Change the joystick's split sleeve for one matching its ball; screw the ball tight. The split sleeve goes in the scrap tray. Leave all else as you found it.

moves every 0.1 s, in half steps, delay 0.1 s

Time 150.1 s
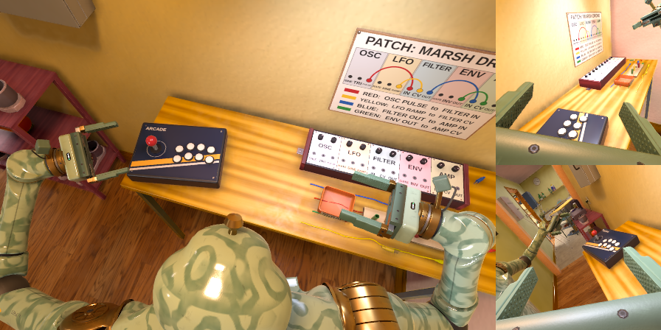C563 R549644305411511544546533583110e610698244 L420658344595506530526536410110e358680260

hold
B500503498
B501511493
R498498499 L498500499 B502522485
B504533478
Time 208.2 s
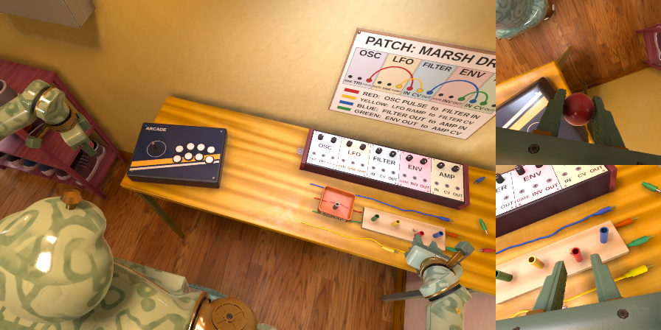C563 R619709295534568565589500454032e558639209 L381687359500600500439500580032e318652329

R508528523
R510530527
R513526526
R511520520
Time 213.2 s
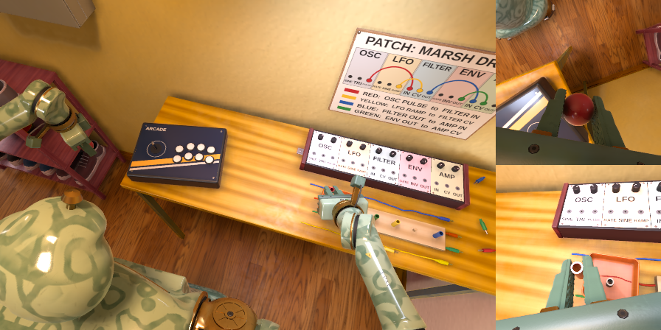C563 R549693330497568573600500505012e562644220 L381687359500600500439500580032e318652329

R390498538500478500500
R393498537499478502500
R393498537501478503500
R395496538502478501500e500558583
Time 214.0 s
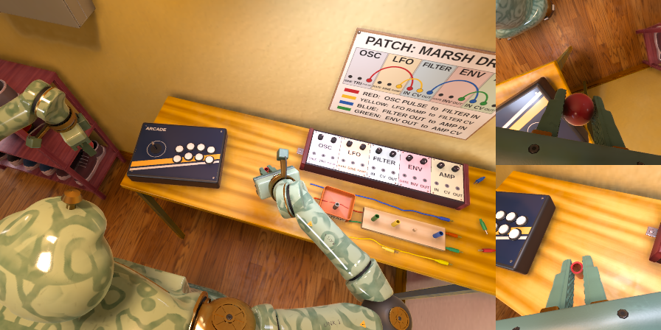C563 R507692345476569569594500533012e563666249 L381687359500600500439500580032e318652329

R394496535502480501500
R396498536500478500500
R394498535500478500500e455514594
R394498535502480501500
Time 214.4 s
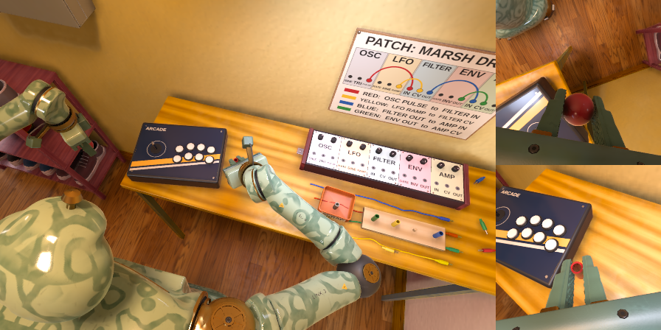C563 R484692352466568564588500547012e555673270 L381687359500600500439500580032e318652329

R397496535502480501500
R397496535500480500500
R396498536500480500500
R396498536502480501500
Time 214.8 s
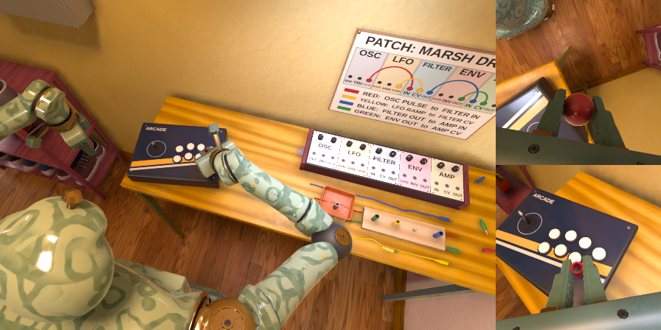C563 R459691361456569558579500561012e539675292 L381687359500600500439500580032e318652329

R396498536502478501500
R397496535502478501500
R399498534502480501500
R407502532501482503500
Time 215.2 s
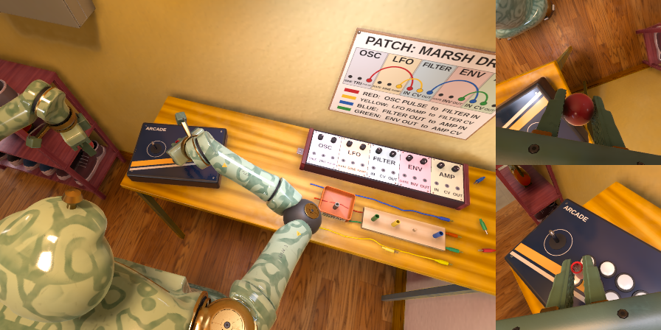C563 R440691368448569551570500571012e527675302 L381687359500600500439500580032e318652329

R418508529501484503500
R431512523502488501500
R453512517502492501500
R471508511500494500500
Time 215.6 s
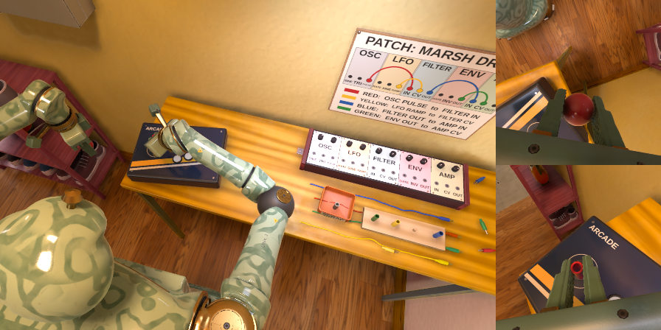C563 R422693373442568544561500579012e512675310 L381687359500600500439500580032e318652329

R488504505
R497500501
hold
hold
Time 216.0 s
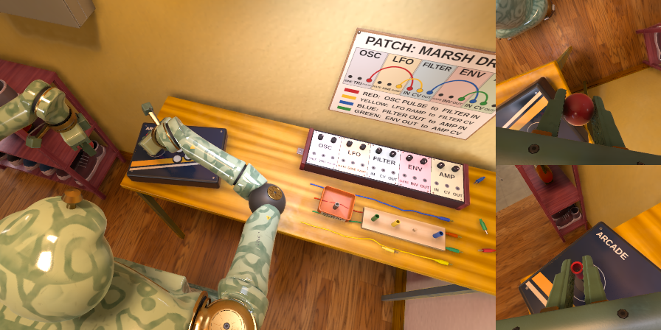C563 R418694375441568543559500581012e508675311 L381687359500600500439500580032e318652329

R503504499
R503510499
R501518498
R500522500
R500526500
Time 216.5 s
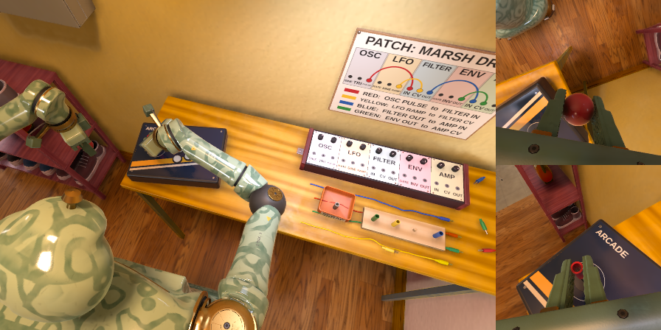C563 R418696375441568543559500581012e509676311 L381687359500600500439500580032e318652329

R501528498
R501532498
R501530498
R501526498
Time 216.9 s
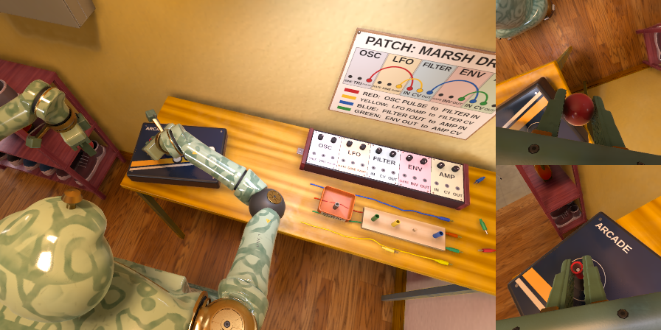C563 R418702375441568543559500581012e508679309 L381687359500600500439500580032e318652329

R501516498
R501508498
hold
hold
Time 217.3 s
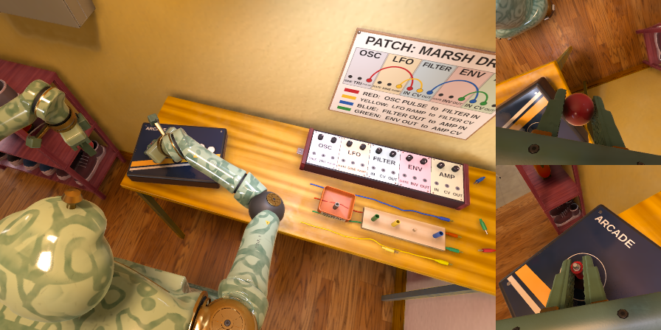C563 R418706375441568543559500581012e508682309 L381687359500600500439500580032e318652329

hold
R500498500500500500521
hold
hold
hold
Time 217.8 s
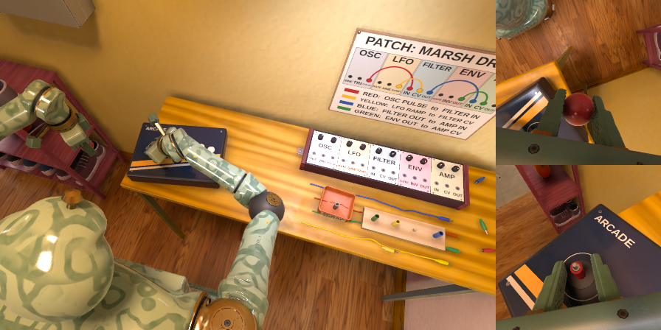C563 R418706375441568543559500581033e508682309 L381687359500600500439500580032e318652329

R503494495
R510488490
R523476484 L506500501
R540462475 L516502505500498500500
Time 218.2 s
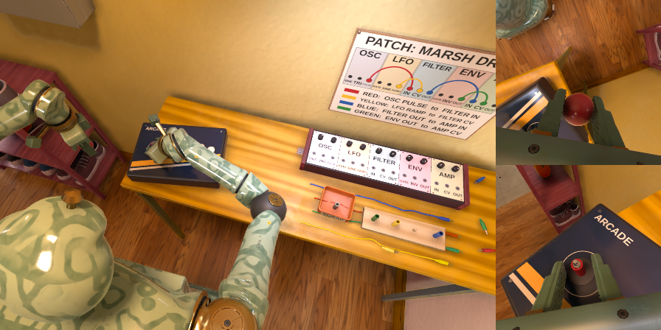C563 R420705374441568543559500581033e509681308 L381687359500600500439500580032e318652329

R561454471 L533508510500496500500
R582456471 L555514516500492500500
R597462473 L576518524500490500500
R605464475 L591522530500488500500
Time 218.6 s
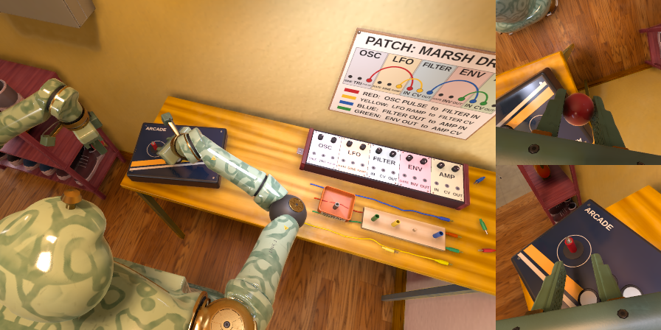C563 R433696368441568543559500581033e521678305 L389689362500600499436500577032e323653333

R609466476 L597526531501488498500
R608466477 L597528531503488499500
R604468477 L590526529503490499500
R591470479 L578524525503490499500
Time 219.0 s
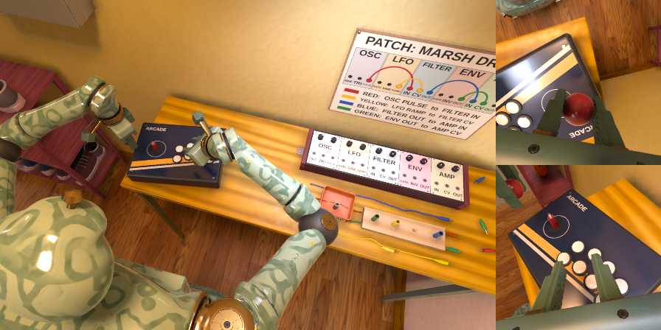C563 R455690364441568543559500581033e538674294 L409695369499600499430500571032e341657343

R572476484 L561522519501492498500
R547484490 L539516513501494498500
R525492493 L521510508
R509496496
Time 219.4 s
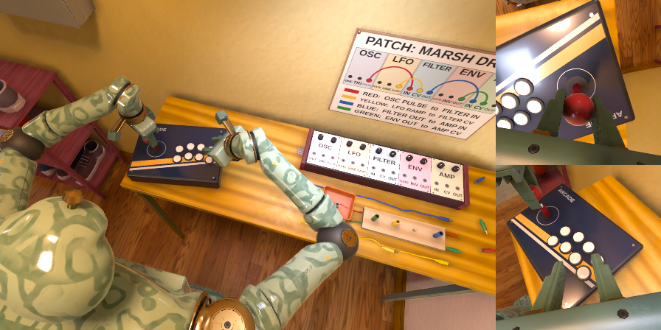C563 R469686361441568543559500581033e547671286 L421699372500600500426500568032e353659346

L501500498500500500500
L498498499
hold
L500500500
L498504499
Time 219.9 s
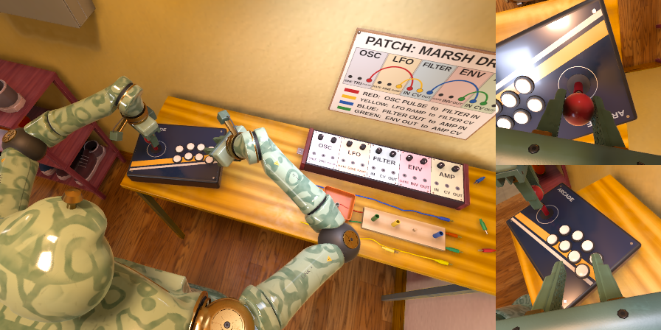C563 R470685361441568543559500581033e548670285 L421699372500600500426500568032e354660346

L498508499
L498512499
L498514499
L498512499
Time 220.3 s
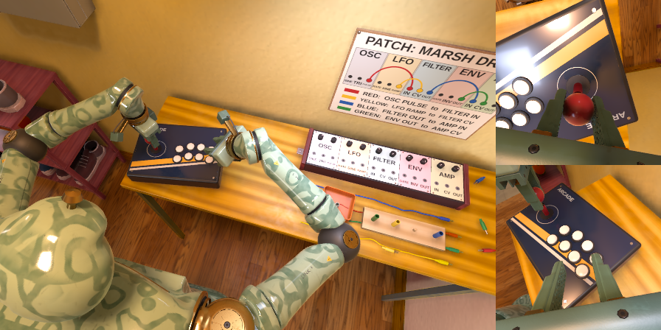C563 R470685361441568543559500581033e548670285 L421701373500600500426500568032e354661346

L500506500500508500500
L500502500500524500500
L500502500500552500500
L500502500500584500500
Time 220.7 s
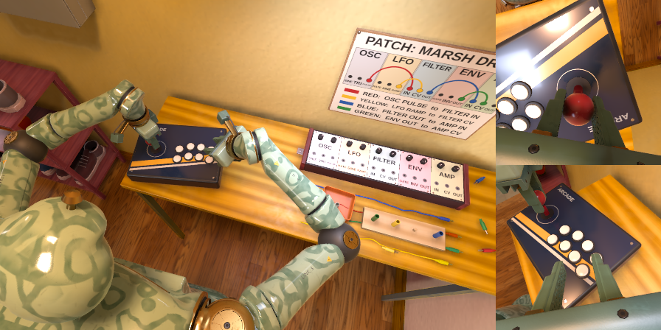C563 R469685360441568543559500581033e548670285 L421703372500600500431500573032e354661346

L500502500501606498500
L500502500501616498500
L500502500500614500500
L500502500500614500500
